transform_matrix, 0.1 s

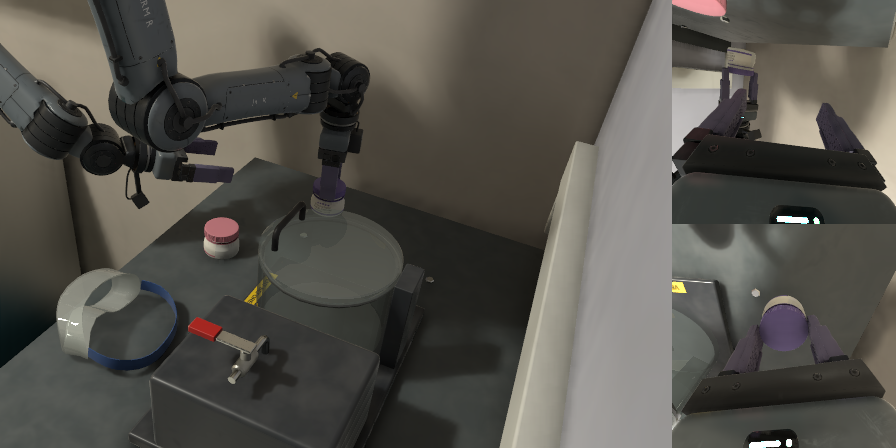R 456 -140 122, 0 0 -100, 67 74 0, 60. L 288 -7 135, 96 -14 -24, 15 99 0, 94. Base. Camera -136 -922 714, 51 64 -57, 83 -55 12
right matrix: -0.745 0.667 0.002 0.456 0.667 0.745 -0.001 -0.140 -0.002 0.001 -1.000 0.122; gripper: 0.060
left matrix: -0.235 0.145 0.961 0.288 0.032 0.989 -0.142 -0.007 -0.972 -0.002 -0.237 0.135; gripper: 0.094
base: 0.000 0.000 0.000

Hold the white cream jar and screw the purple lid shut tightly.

right matrix: -0.774 0.634 0.003 0.429 0.634 0.774 0.000 -0.100 -0.002 0.002 -1.000 0.149; gripper: 0.051
left matrix: -0.235 0.145 0.961 0.288 0.032 0.989 -0.142 -0.007 -0.972 -0.003 -0.237 0.135
